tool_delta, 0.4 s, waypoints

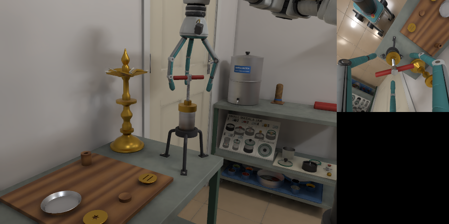R 70 138 820, -3 100 3, -90 -4 44, 112, tips 0 -62 199, 55 31 199, -54 31 199. Camera 400, 1 27 96, 100 -2 0

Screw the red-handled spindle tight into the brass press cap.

R478489482504501500500t500500500i499500500m499500500
